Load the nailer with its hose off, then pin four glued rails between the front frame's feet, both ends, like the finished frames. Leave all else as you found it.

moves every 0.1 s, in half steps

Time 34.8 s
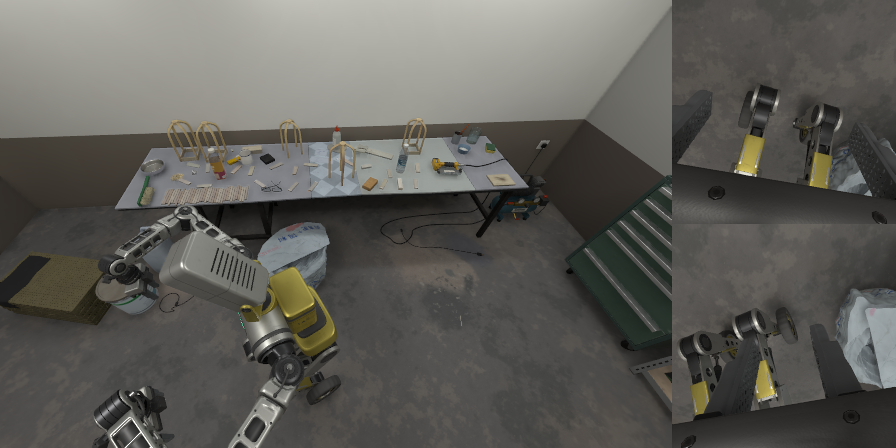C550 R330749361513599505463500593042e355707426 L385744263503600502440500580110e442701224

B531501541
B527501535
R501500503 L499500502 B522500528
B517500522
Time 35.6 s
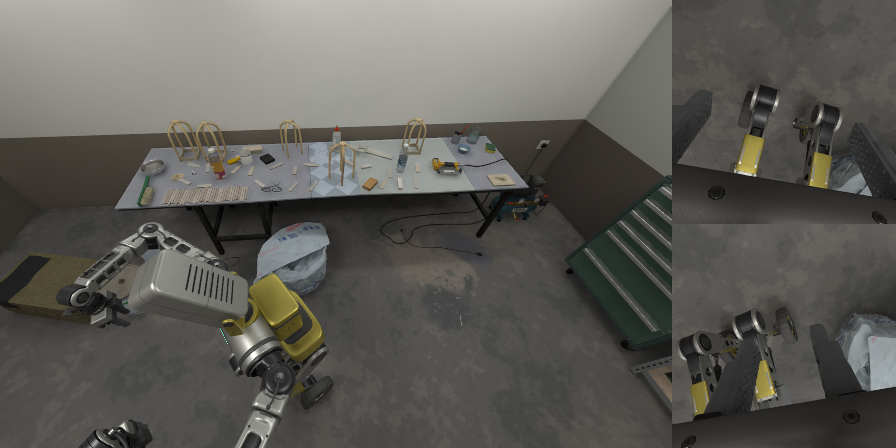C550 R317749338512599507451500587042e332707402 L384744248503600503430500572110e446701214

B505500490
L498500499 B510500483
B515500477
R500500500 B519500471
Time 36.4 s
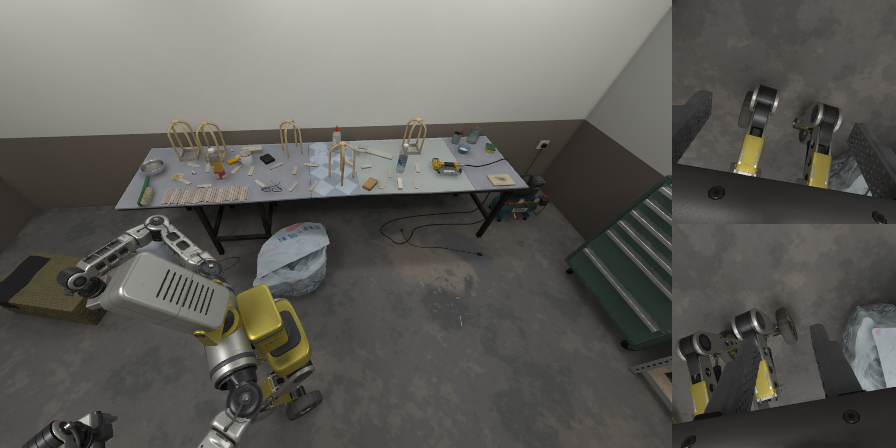C550 R307749353513599504469500595042e333707412 L355744251503600502445500584110e413701207

B536498442
B538498437
B541498433
B544497429
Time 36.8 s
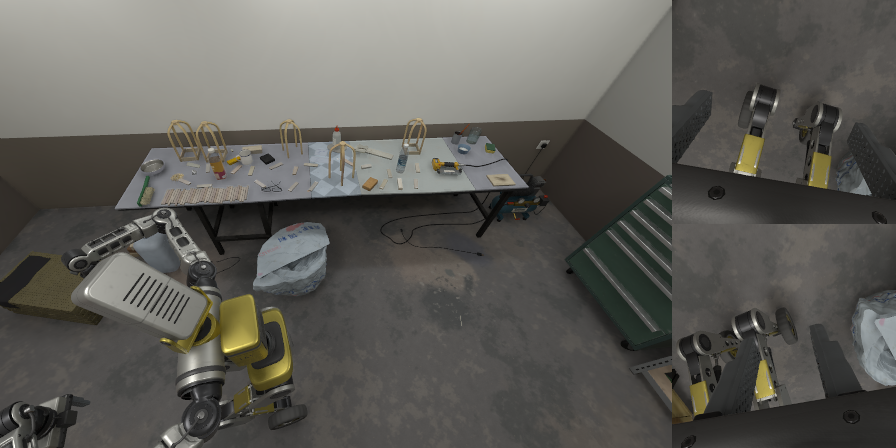C550 R299749369513599502488500599042e336707422 L326744260503600501462500593110e376701206

L499500502 B546497426
R501500503 B548496422
B549496420
B551496418
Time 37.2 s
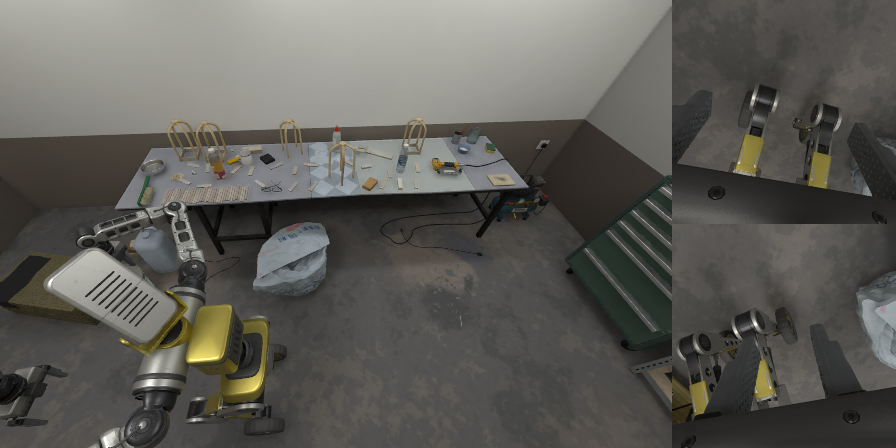C550 R293749391513599498511500599042e342707433 L294744279504600501485500599110e331701214

B552496416
B552496415
B552496415
B552496415
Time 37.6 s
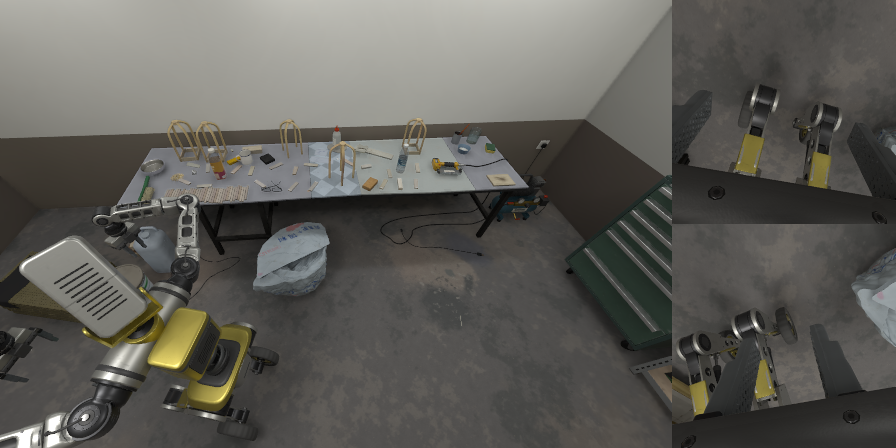C550 R293749415513599495536500593042e351707443 L266744306504600500511500599110e285701234

B552496415
B552496416
B551496418
B549496420
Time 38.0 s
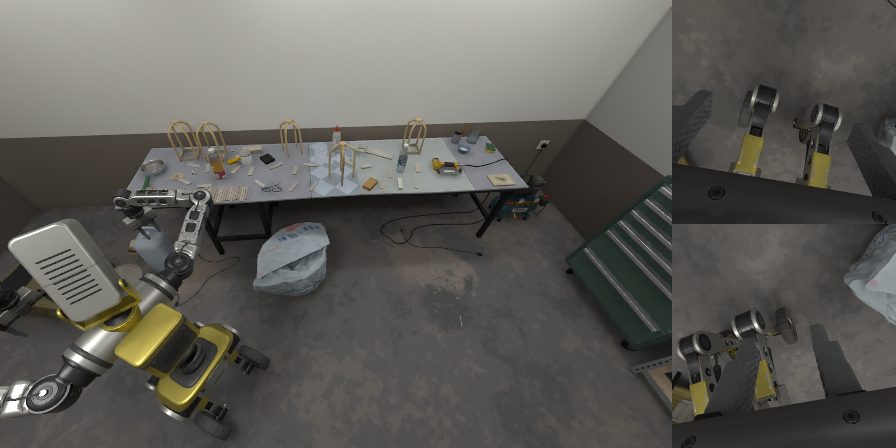C550 R299749438511599492558500581042e362707451 L245744339504600499535500594110e246701264

B547496422
B545497425
B544497429
B541498434
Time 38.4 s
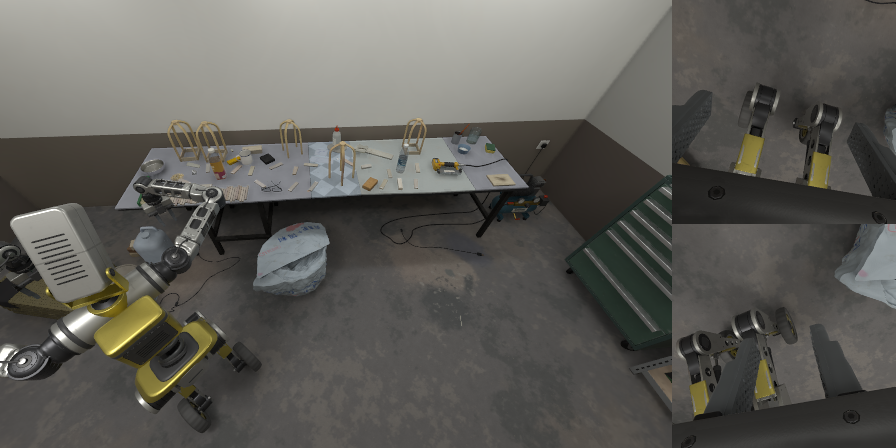C550 R309749456509599490575500567042e374707455 L235744372503600498555500584110e218701300

B538498438
R498500499 B535498442
B533498447
B529499453
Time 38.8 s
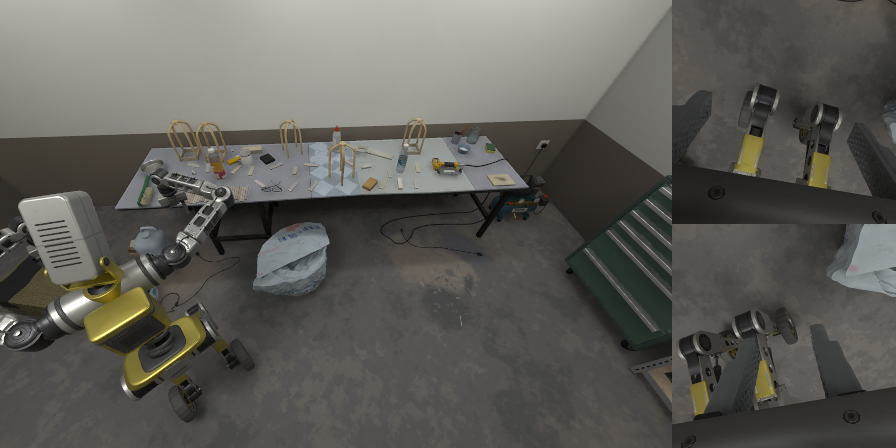C550 R319749469507599488585500553042e383707457 L232744398503600497568500573110e203701331

B525499459
L499500497 B522499465
B518500471
B514500477
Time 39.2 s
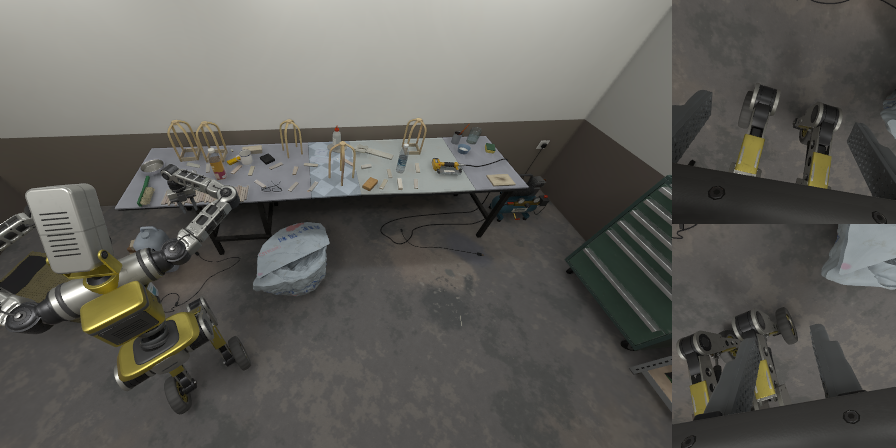C550 R326749475506599488590500544042e389707457 L232744413503600497575500566110e196701351

B510500484
R498500499 L501500498 B506500491
hold
hold
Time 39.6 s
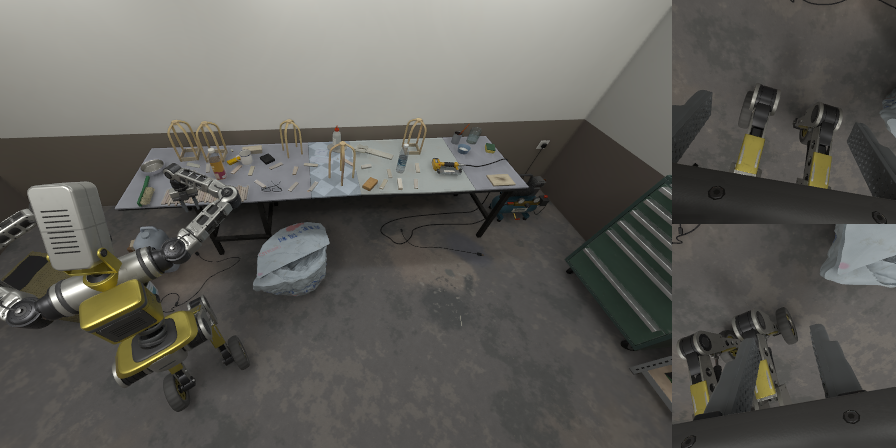C550 R327749476506599488591500542042e390707457 L232744417502600497577500564110e194701357

hold
hold
hold
B503500498
B510500494
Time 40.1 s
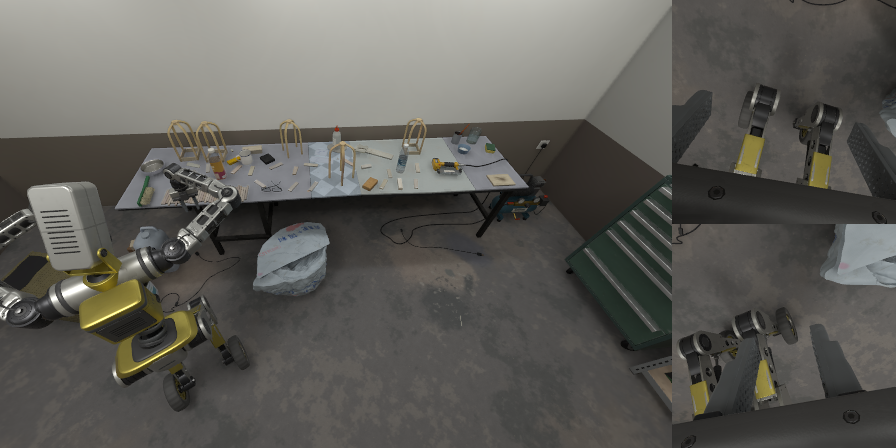C550 R327749477506599488591500542042e390707457 L232744417502600497577500564110e194701357

B520500489
B530500483
B538499478
B546499473
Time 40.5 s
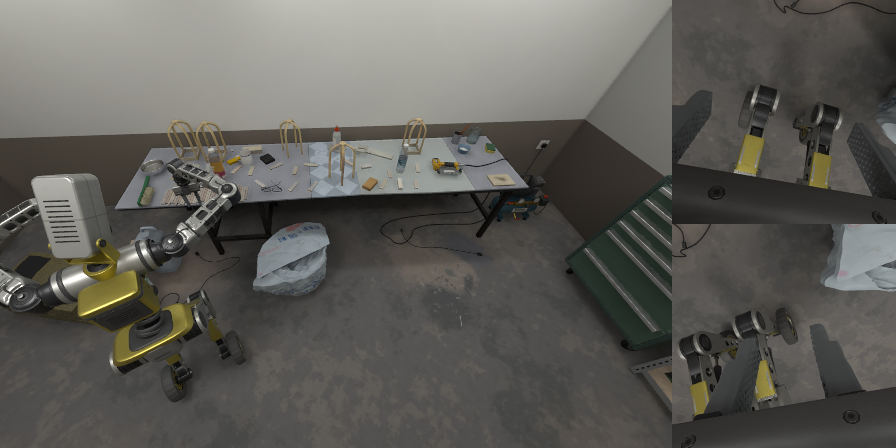C550 R327749487505599488593500537042e389707463 L228744433502600497580500560110e188701373

B553498469
B558498466
R502500501 L501500503 B563498463
B566498461
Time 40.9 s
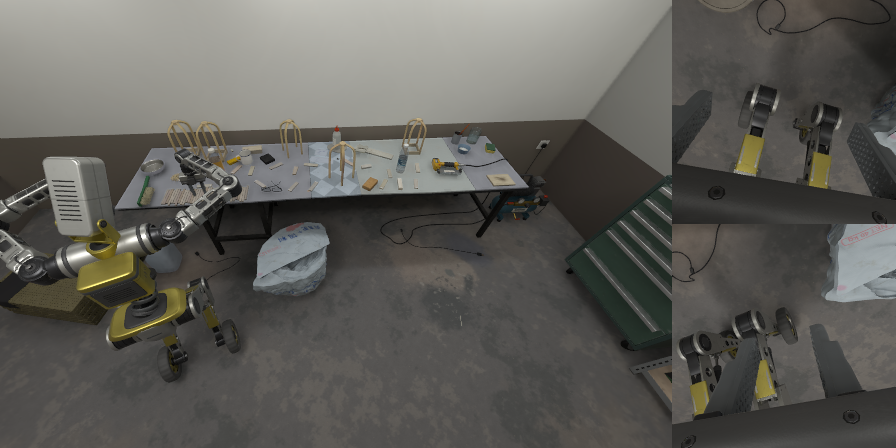C550 R327749507504599487596500527042e386707476 L224744464502600497586500551110e178701406

B569497460
R500502500 B570497460
B569497460
B567498460
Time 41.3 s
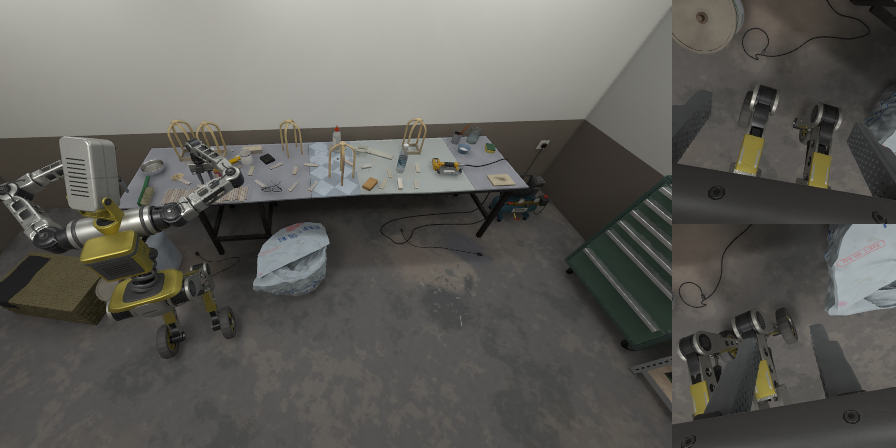C550 R330749530502599487599500515042e385707492 L222744500502600497592500540110e170701448

B564498462
B560498465
B555498468
B548499471
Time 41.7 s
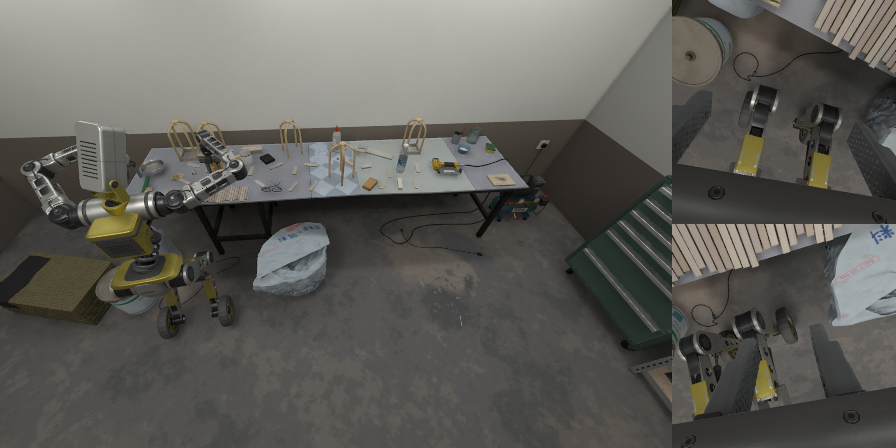C550 R335749549501599486600500505042e386707506 L225744530501600496595500530110e167701485

B541499476
B532499481
B523500486
R498498499 L499500497 B514500492
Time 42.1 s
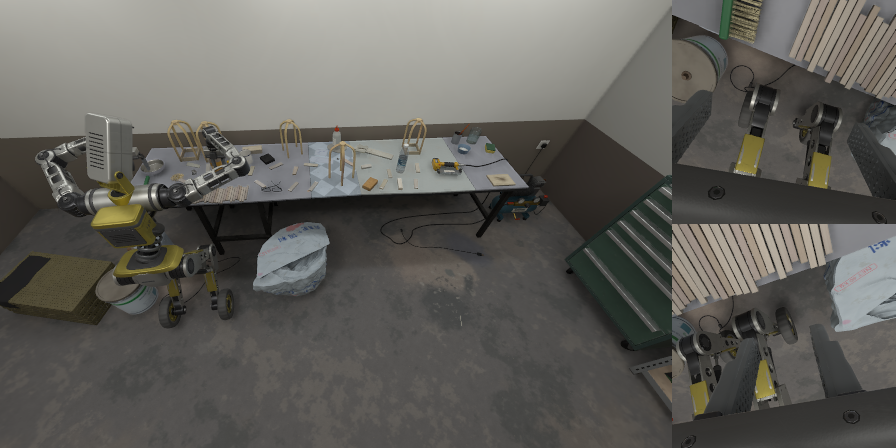C550 R338749558500599486600500499042e387707513 L227744545501600496597500525110e167701506

R498498499
B501500499
B501500499
B503500499
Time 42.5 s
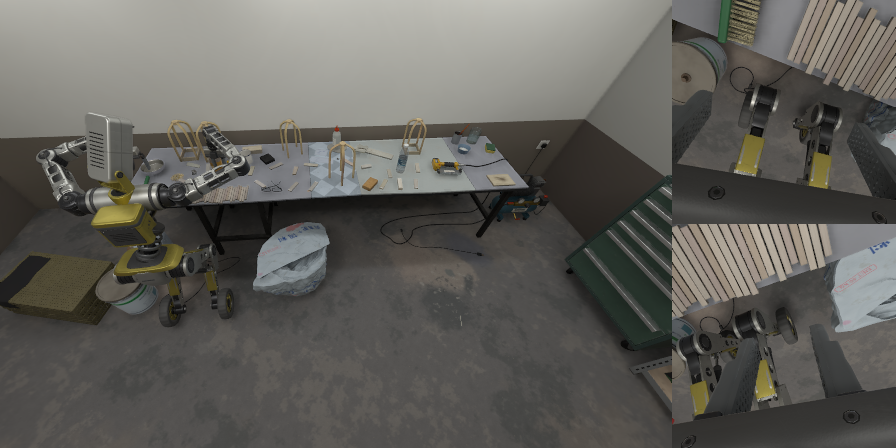C550 R339749559500599486600500499042e387707514 L227744546501600496597500525110e167701509

B504500498
B505500497
B505500497
B506500497
